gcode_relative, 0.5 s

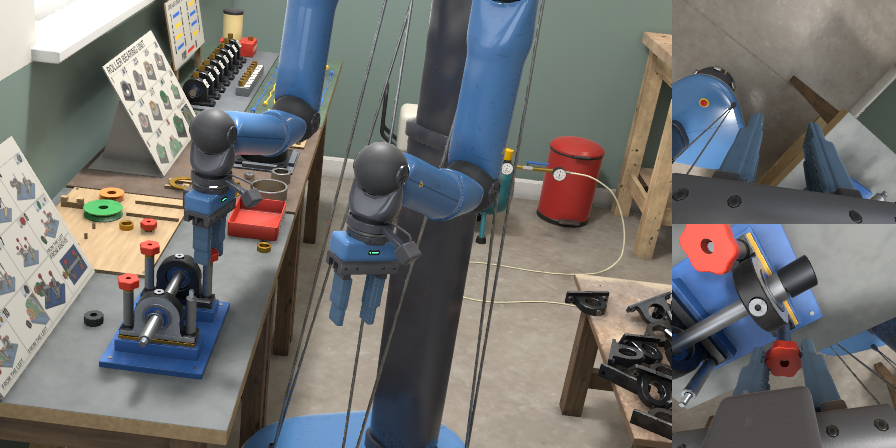R 415 -78 130, 0 0 -100, -92 -40 0, 34. L 419 276 179, 13 2 -99, 94 -32 12, 40. Base. Camera 1267 1032 832, -66 -63 -41, -72 69 9

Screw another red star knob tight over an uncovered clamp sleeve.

T1 G91 G1 X0.1 Y-0.7 Z0.0 A0.0 B0.0 C0.0 S43.8
